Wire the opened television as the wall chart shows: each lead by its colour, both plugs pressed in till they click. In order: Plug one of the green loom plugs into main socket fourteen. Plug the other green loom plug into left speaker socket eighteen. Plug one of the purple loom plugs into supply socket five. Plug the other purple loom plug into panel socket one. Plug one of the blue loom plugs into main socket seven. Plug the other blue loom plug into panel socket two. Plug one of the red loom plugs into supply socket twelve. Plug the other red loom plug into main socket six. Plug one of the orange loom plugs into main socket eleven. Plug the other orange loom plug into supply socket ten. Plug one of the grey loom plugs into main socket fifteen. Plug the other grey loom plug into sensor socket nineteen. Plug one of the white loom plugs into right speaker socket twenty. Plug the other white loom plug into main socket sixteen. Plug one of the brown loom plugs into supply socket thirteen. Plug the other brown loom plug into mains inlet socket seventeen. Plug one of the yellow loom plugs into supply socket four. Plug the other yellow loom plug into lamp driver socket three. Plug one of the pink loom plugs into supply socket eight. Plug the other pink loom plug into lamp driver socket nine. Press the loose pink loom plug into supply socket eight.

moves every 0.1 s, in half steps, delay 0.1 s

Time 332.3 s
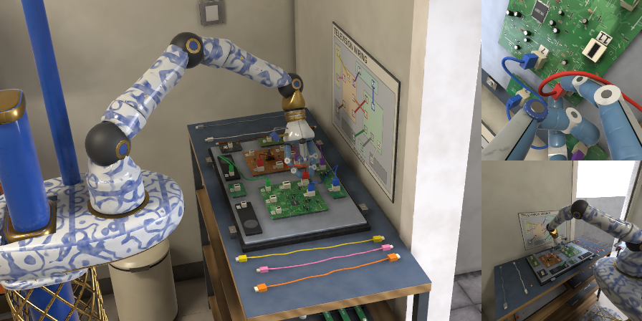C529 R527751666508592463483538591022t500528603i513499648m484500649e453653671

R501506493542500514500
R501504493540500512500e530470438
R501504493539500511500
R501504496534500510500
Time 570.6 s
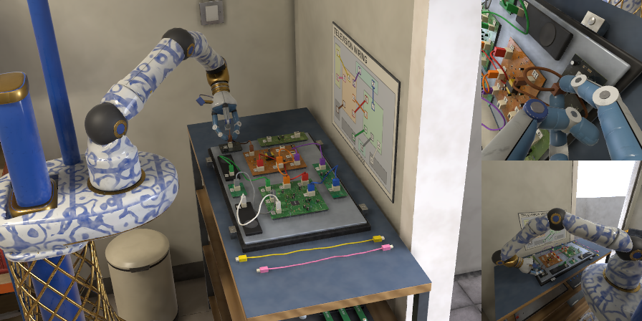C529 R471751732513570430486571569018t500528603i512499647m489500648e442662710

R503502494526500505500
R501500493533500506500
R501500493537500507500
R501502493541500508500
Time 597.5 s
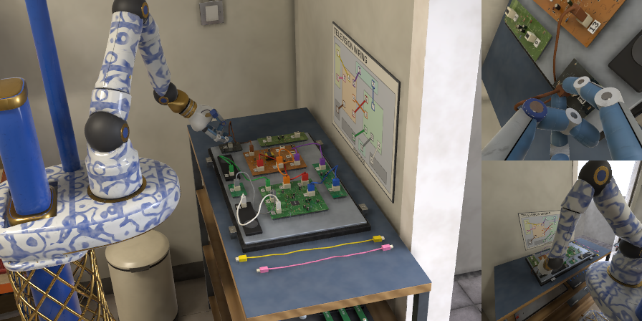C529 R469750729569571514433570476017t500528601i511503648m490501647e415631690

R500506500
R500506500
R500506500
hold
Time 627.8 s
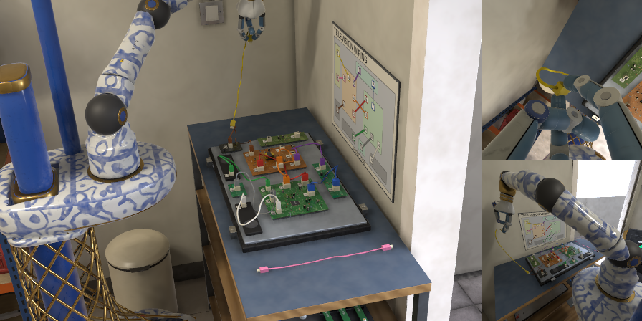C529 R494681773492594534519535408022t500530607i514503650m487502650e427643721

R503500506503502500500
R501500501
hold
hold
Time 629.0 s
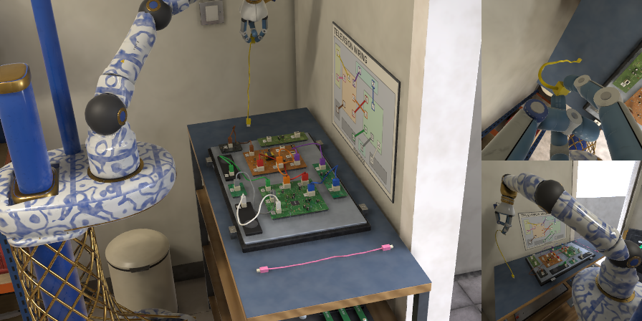C529 R496683772493593535518536408022t500530607i514503650m487502650e426643721

R517534437506500500500
R521536424510500501500
R522540414513500504500
R524542406516500504500
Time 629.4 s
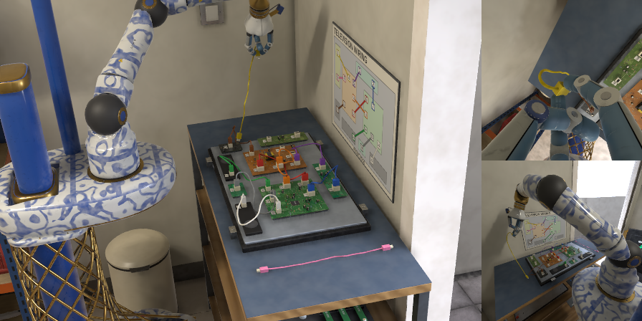C529 R500692756492590542517543411022t500530607i514503650m487502650e425639718

R525546398519500503500
R525550398520500505500
R525558398520500505500
R526566404520500505500
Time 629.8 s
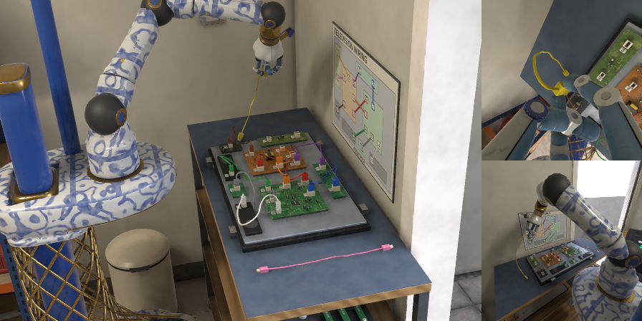C529 R505703735489583555516556419022t500530607i514503650m487502650e435639711

R522572411523500505500
R519578420520500505500
R520580428519500503500
R517580440514500502500
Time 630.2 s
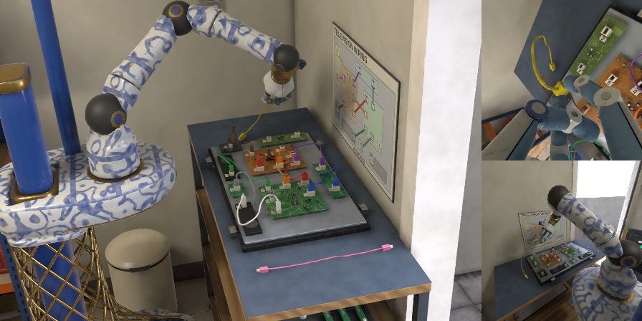C529 R510717718487573567514568428022t500530607i514503650m487502650e447644705

R512576449510500501500
R508568461507500501500
R506560473
R503548481
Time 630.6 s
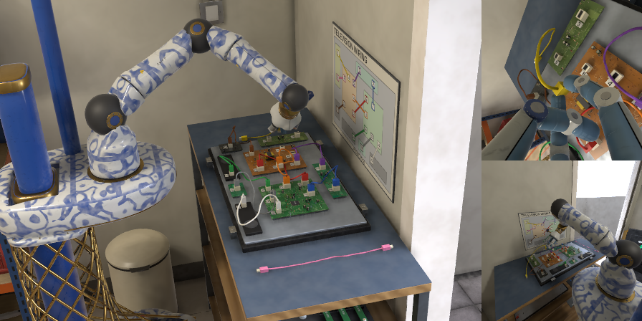C529 R513734707486567573513575435022t500530607i514503650m487502650e459656698

R502534489
R501522493
R501512496
R500504497
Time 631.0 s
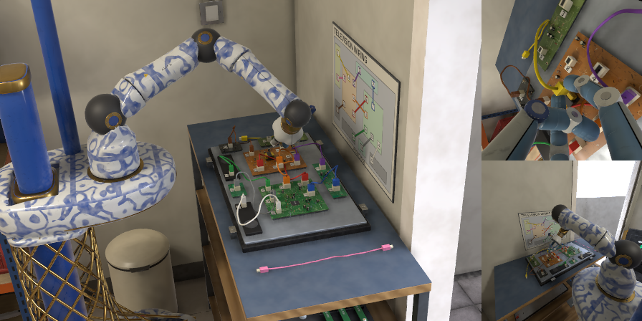C529 R513742704486566573513575435022t500530607i514503650m487502650e463661697

hold
hold
R500500500
hold
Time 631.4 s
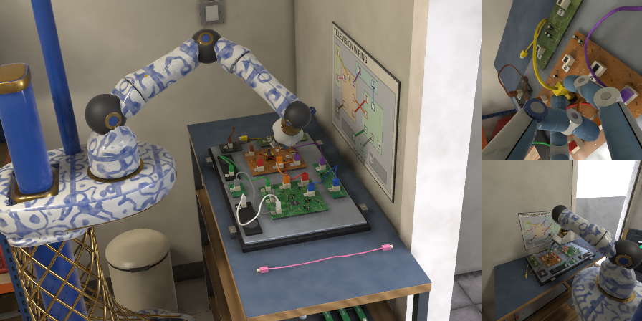C529 R513743703486567573513575435022t500530607i514503650m487502650e463662697

hold
R502502504496500499500
R502504510490500499500
R502508518481500497500
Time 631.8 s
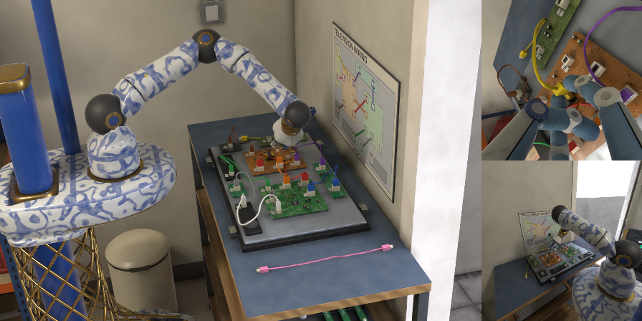C529 R514743704486569571513573433022t500530607i514503650m487502650e462661699

R504514525473500494500
R507516528467500494500
R513518528467500494500
R518516522471500493500
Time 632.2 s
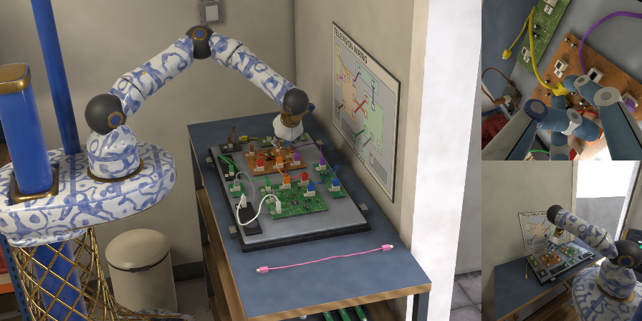C529 R515747709488582556515557419022t500530607i514503650m487502650e456662709

R525512517478500494500
R530508511487500496500
R536504508
R537500507499502499500
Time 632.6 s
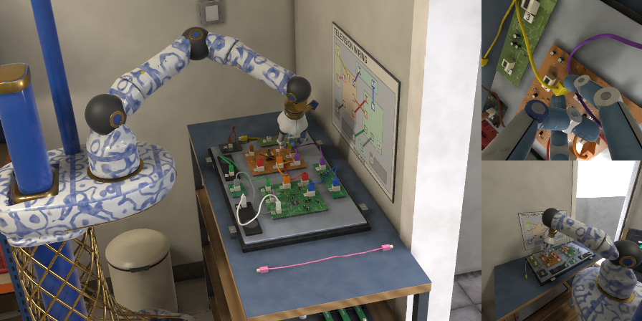C529 R521750712491589544517545412022t500530607i514503650m487502650e456666711

R537498504
R531494501
R523488499
R508474494501500499500
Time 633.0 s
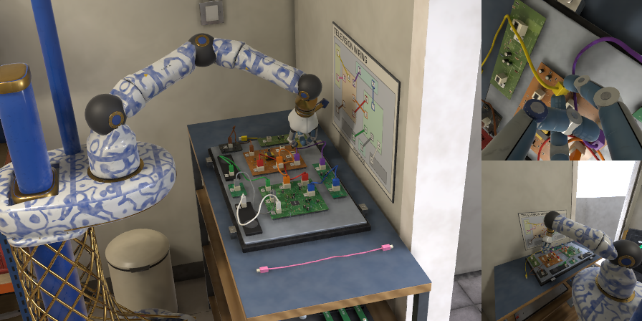C529 R529749713491590543517544412022t500530607i514503650m487502650e460669707

R491462489504500498500
R474464481511500502500
R464472475519500503500
R459488471527500506500
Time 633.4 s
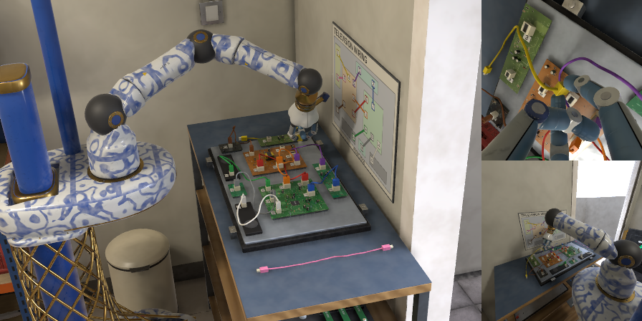C529 R527743710491588547517548414022t500530607i514503650m487502650e459664707

R458500469531498507500
R461508472533498508500
R465510479529500507500
R474510487522500506500
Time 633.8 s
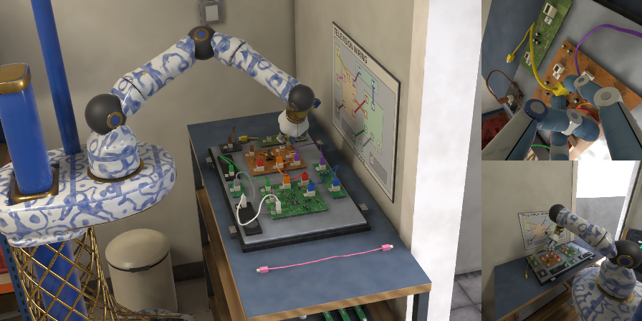C529 R518741705488575565514566426022t500530607i514503650m487502650e461661701

R486508495513500504500
R493504499507500501500
hold
hold
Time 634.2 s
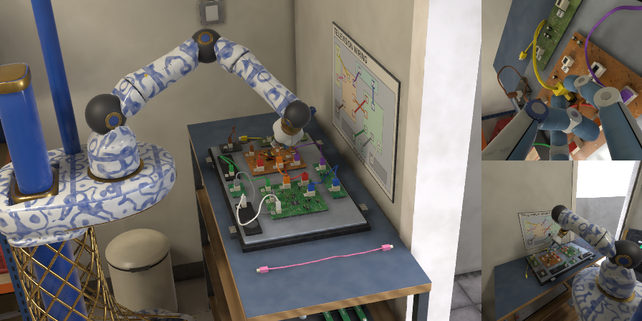C529 R514743703486567573513574434022t500530607i514503650m487502650e463661697

hold
hold
hold
hold
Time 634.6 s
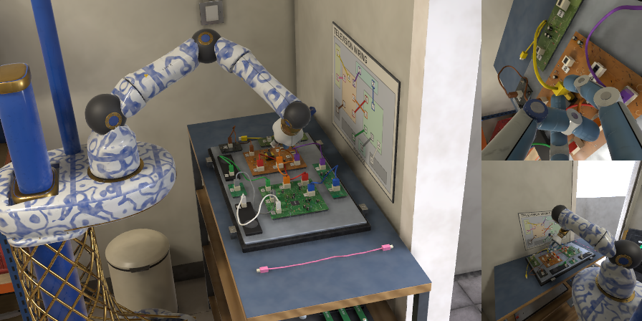C529 R514743703486567573513575435022t500530607i514503650m487502650e463662697

hold
hold
R507500501500498500500
R517500502501498499500
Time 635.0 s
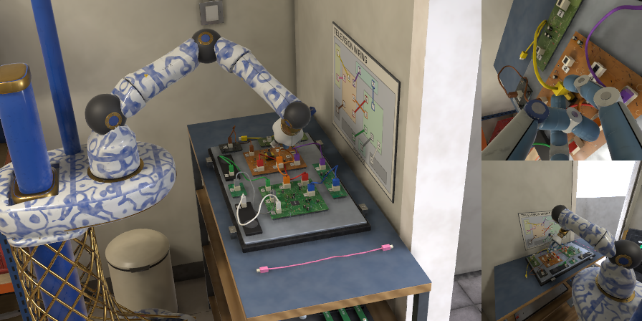C529 R514743703486567573513575435022t500530607i514503650m487502650e463662697

R531500504501496496500
R540500507503496494500
R540506507503498494500
R530514506503498494500
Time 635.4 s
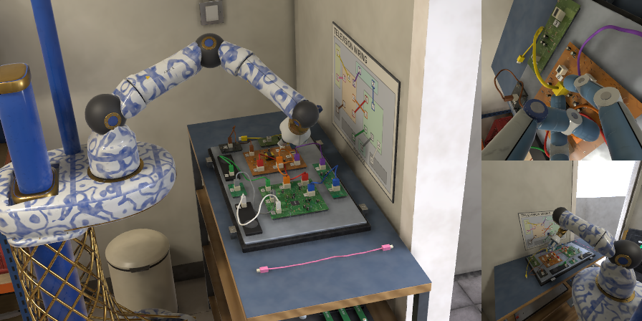C529 R521743705486566574517575436022t500530607i514503650m487502650e467666694

R519520503e510528498
R507524501e506526505
R501518501
R501510501
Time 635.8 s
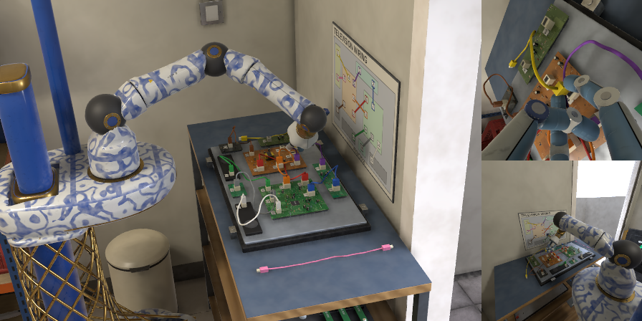C529 R525747705486566574518575437022t500530607i514503650m487502650e468671693

R500506500
hold
hold
hold
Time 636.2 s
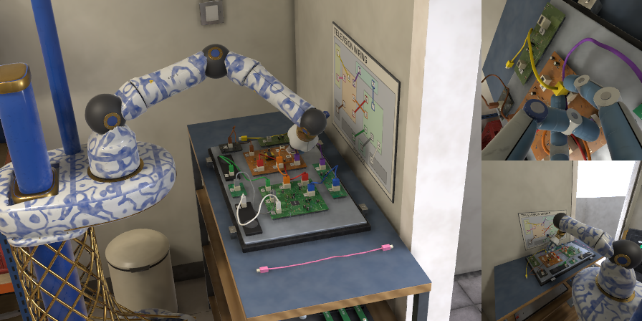C529 R525749705487566574518575437022t500530607i514503650m487502650e469672693

hold
hold
hold
hold
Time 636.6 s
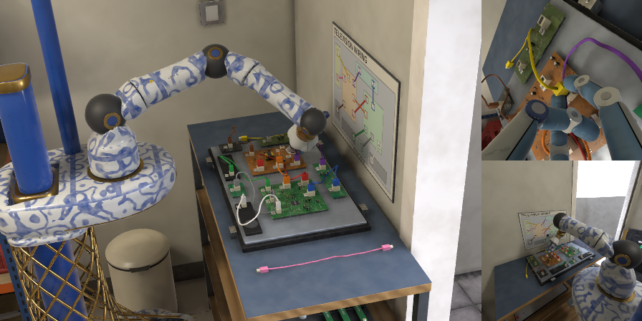C529 R525749705487566574519575437022t500530607i514503650m487502650e469672693

hold
hold
hold
hold
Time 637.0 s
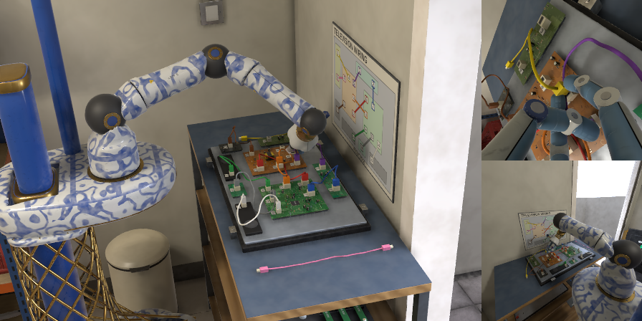C529 R525749705487566574519575437022t500530607i514503650m487502650e469672693

hold
hold
hold
hold
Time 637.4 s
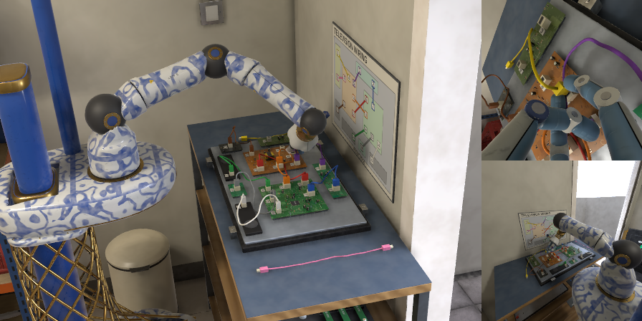C529 R525749705487566574519575437022t500530607i514503650m487502650e469672693

hold
hold
R494500500
R490500499
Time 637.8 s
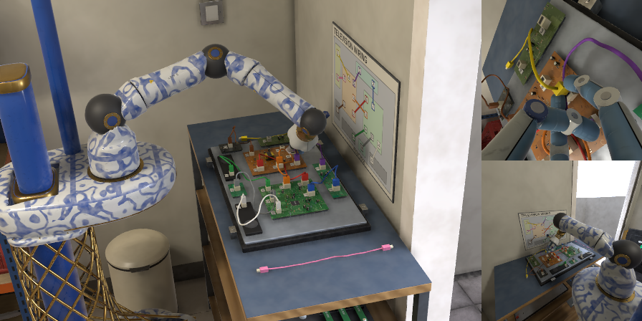C529 R525749705487566574519575437022t500530607i514503650m487502650e469672693

R490500499
R491500498
R493500496
R494500497
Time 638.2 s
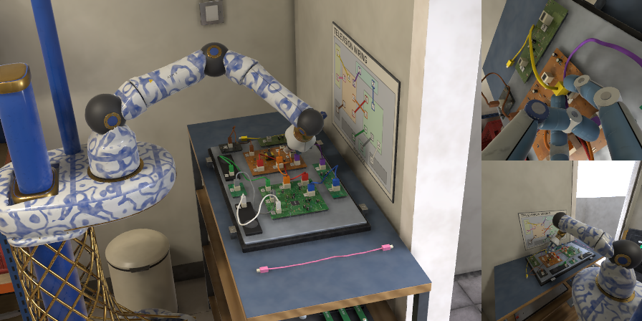C529 R523749705487566574519575437022t500530607i514503650m487502650e468671694

R494502500
R494504500
R496506499
R497508500
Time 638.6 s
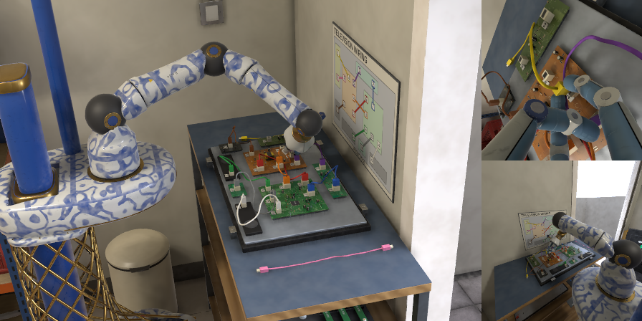C529 R522749705487566574519575437022t500530606i514503650m488502649e468671695

hold
R499508501
hold
hold
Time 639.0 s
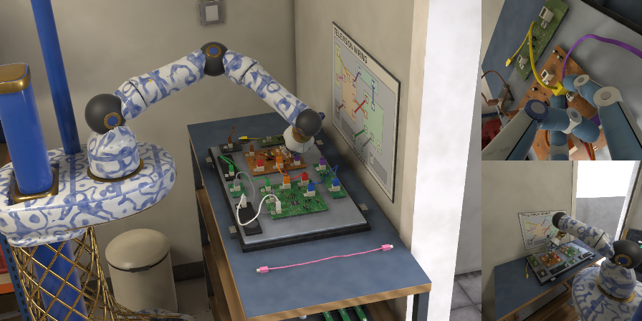C529 R522749705487566574519575436021t500529605i514503650m488502649e467671695

R499508499t500500502
hold
hold
hold
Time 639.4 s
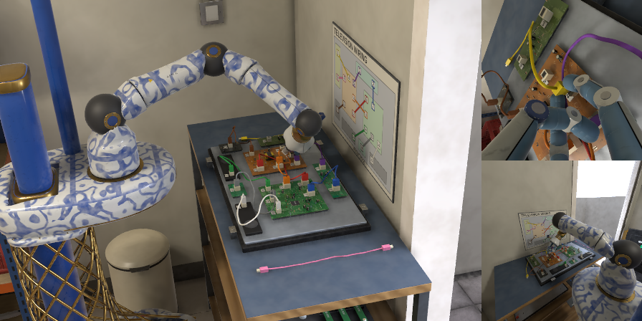C529 R522750705487566574519575436021t500529605i514502650m488501649e467671695

hold
R499504501494502500500
R497502503484502499500
R497500506476502497500
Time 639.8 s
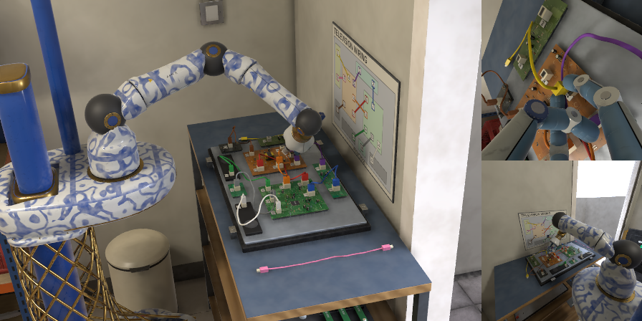C529 R522750705488569571519572433021t500529606i514502650m488501649e466670698

R499498504467502497500
R497498506460502496500
R499500507456502495500
R499500507456500495500
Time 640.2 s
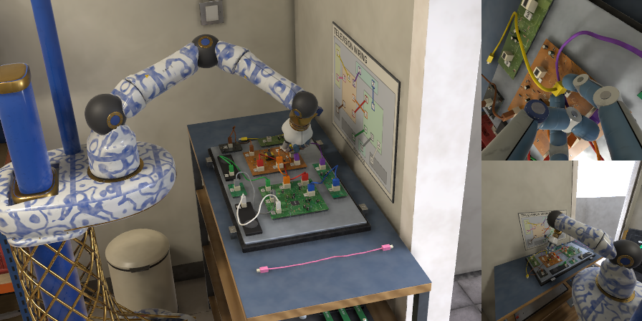C529 R521750705490586551520552417021t500529607i514501649m488500649e458667709

R499502507456500495500i487501496
R500502506456502495500
R499504507456502495500e461514546
R499506507459502495500e466510537
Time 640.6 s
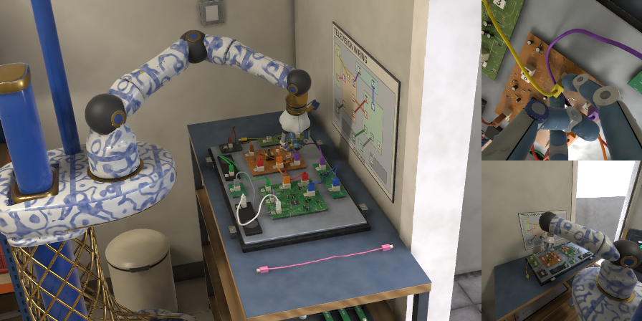C529 R521750706494598521521521405021t500530607i514501650m488500649e450669720

R500504506464500494500e472506528
R500506503473500497500e481504518
R500506503483500498500
R500504500497500500500
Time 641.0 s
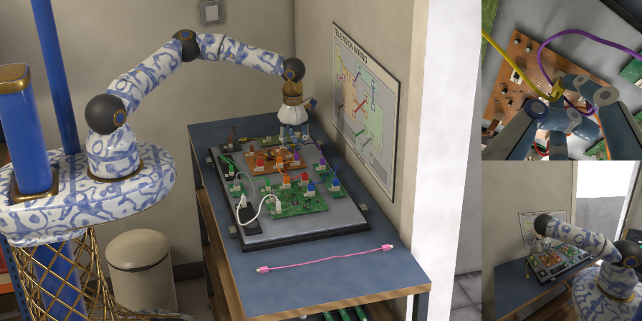C529 R521750706497600498521499402021t500529607i514502650m488500648e445670724

R500504497507500501500
R501504496507500501500
R501504499
hold
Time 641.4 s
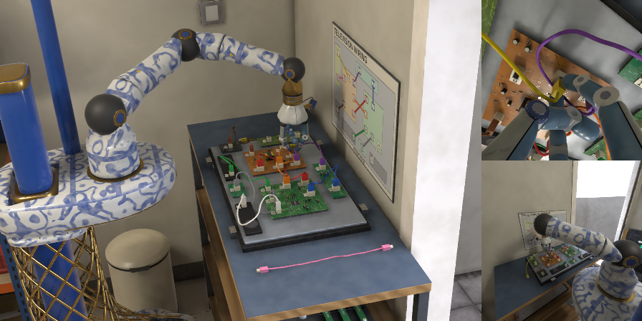C529 R521750706497600501521501402021t500530607i514502650m488499648e446669723

hold
hold
hold
hold
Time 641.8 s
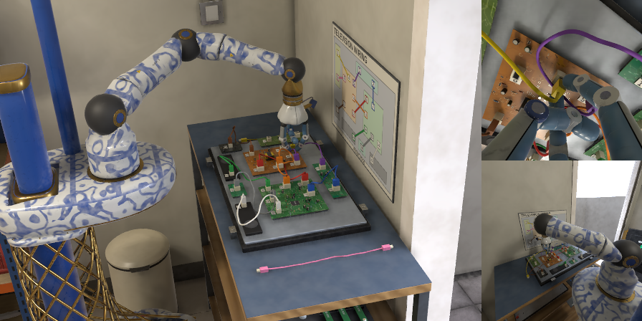C529 R521750706497600501521501402021t500530607i514502650m488500648e446669723

hold
hold
hold
hold
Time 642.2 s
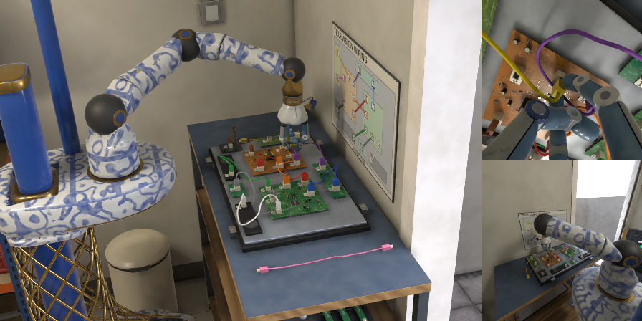C529 R521750706497600501521501402021t500529607i514502650m488500648e446669723

hold
Rt500495504
Rt500487516
hold
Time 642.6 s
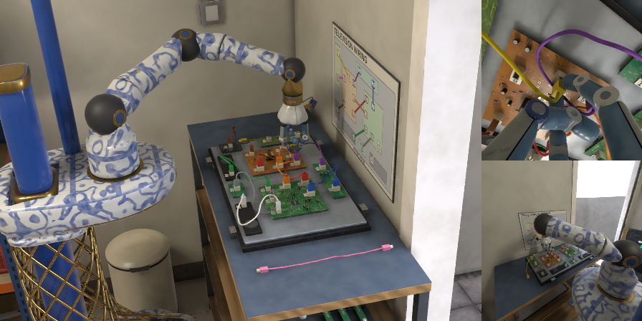C529 R521750706497600501521501402020t500527609i514502650m488500648e446669723

Rt500492512
Rt500497506
Rt500498504
Rt500498504
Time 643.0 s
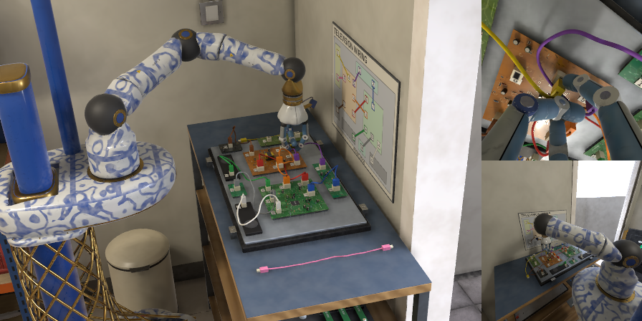C529 R521750706497600501521501402013t500517624i514502650m488499648e446669723

hold
hold
R501504499501498499500
R500506497506492497500
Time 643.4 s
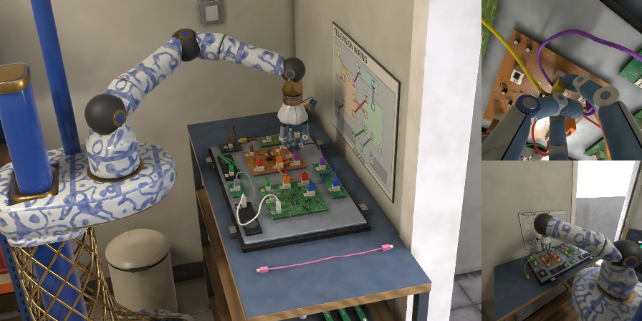C529 R521750706497600501521501402012t500516626i514502650m488499648e446669723

R497510497507488495500
R497512497505492494500
R499512499503500494500
R499514499503502497500
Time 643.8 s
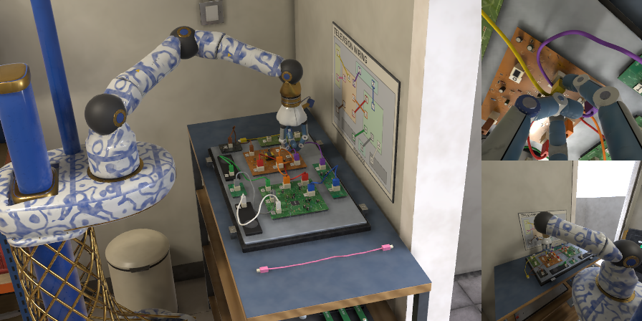C529 R521751706501600505526504404012t500516626i514502650m488499648e444666723

R499516499501500499500
R500518500501492499500
R499518501500488497500
R499516501499492499500
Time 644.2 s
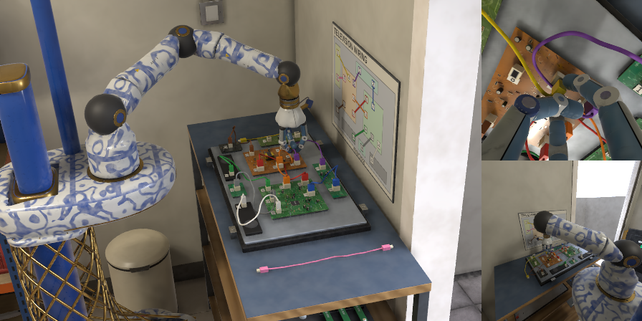C529 R521752706503600506528505404012t500517626i514502650m489499648e444666723

R500516503500498503500
R503518503500506508500
R503518503498510511500
R500520503498508509500
